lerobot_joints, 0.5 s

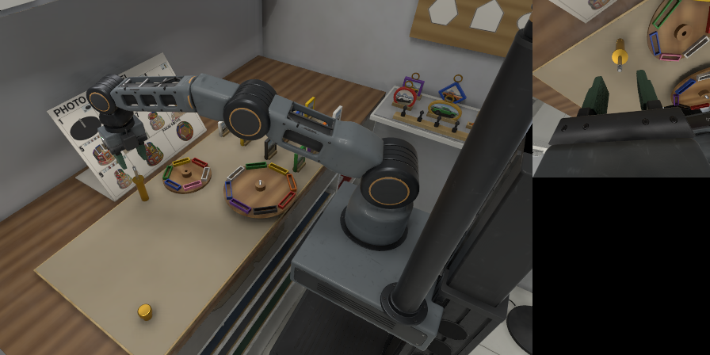R joints -16 64 35 0 82 34, 669 181 173, 0 0 -100, -30 -95 0, 46. Torso joints 543. Base. Camera -9 590 770, 39 -61 -69, -85 -53 -1
{"j1.pos": -16.5, "j2.pos": 63.6, "j3.pos": 34.6, "j4.pos": 0.1, "j5.pos": 81.8, "j6.pos": 34.2, "grip.pos": 49, "t1.pos": 543.2, "forward.pos": 0.0, "left.pos": 0.0, "turn_left.pos": 0.0}

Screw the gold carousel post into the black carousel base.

{"j1.pos": -16.5, "j2.pos": 65.2, "j3.pos": 33.6, "j4.pos": 0.1, "j5.pos": 80.9, "j6.pos": 34.2, "grip.pos": 49, "t1.pos": 543.2, "forward.pos": 0.0, "left.pos": 0.0, "turn_left.pos": 0.0}
